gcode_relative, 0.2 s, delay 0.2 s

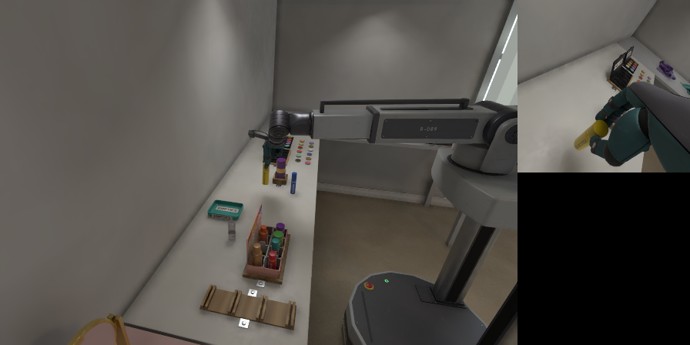R 732 -62 940, 12 0 -99, 12 -99 2, 22, tips 15 29 122, 24 66 123, 6 66 122, -9 30 74, -18 31 66. Base. Camera 602 887 1391, 15 -88 -46, -98 -18 2

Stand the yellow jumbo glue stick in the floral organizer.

G91 G1 X-13.8 Y44.3 Z7.1 A-0.1 B0.4 C-1.3 S18.6
